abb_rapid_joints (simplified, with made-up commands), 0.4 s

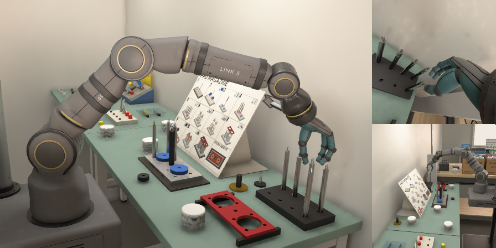R joints 22 34 -9 69 19 42 -23, 593 -241 1021, 0 0 -100, 97 -26 0, 25, tips 13 20 104, 20 57 105, 5 58 105. Torso joints 525. Base. Camera -48 -817 1340, 45 85 -29, 89 -46 3
MoveAbsJ [22.3,34.1,-8.6,68.9,18.5,42.2,-22.6], v10, fine, tool0;
g_MoveTo 24.6;
Set_thumb [12.9,20.5,104.0];
Set_index [19.8,57.5,105.2];
Set_middle [5.4,57.9,105.4];
Set_torso [525.1];
Set_base [0.0,0.0,0.0];

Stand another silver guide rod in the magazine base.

MoveAbsJ [22.2,34.2,-8.4,70.1,18.7,40.9,-22.8], v20, fine, tool0;
g_MoveTo 25.2;
Set_thumb [12.9,20.4,104.0];
Set_index [20.3,57.8,105.8];
Set_base [0.1,-0.1,0.0];
